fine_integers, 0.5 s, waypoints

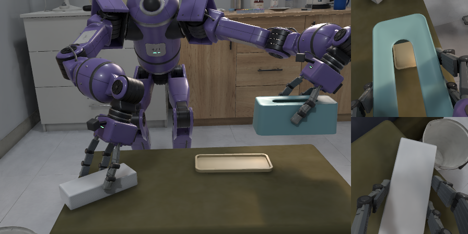R 861 -124 43, 25 -34 -90, -80 -59 0, 76. L 726 422 162, -2 -59 -81, -100 3 0, 99. Camera 1707 94 512, -94 -1 -34, 0 100 -4
86137,-12439,4331,25779,-13004,5770,7572,72556,42201,16207,18306,-18808,5975,9867

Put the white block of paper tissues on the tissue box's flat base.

86001,-12028,5647,25838,-12954,5660,6569,72574,42191,16215,18307,-18810,5971,8198
